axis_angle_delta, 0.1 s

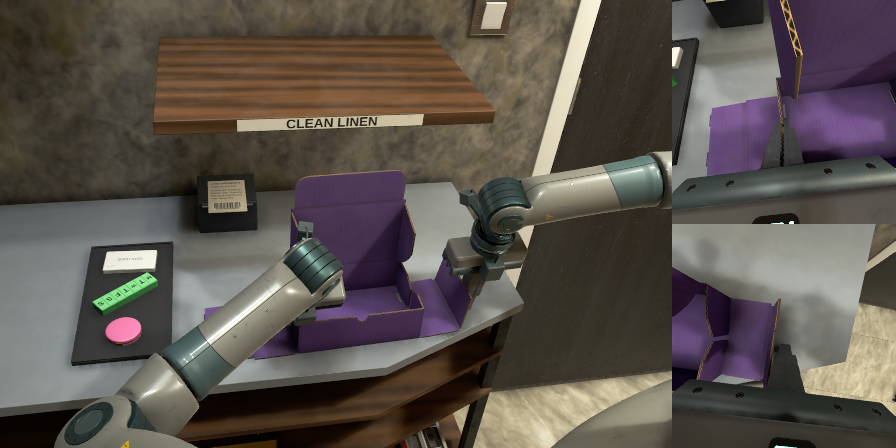R 612 -226 16, 20 -5 -98, -20 -98 1, 0. L 689 88 19, 51 -10 -86, -20 -98 0, 2. Base. Camera -70 409 827, 72 -37 -59, -42 -90 6

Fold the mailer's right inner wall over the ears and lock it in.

right position: 0.5 1.9 -0.4; rotation: 0.84 -0.54 0.09 0.2
left position: -0.1 0.1 -1.9; rotation: 0.43 0.82 0.37 1.0; gripper: 0.0
base: 0.0 0.0 0.0
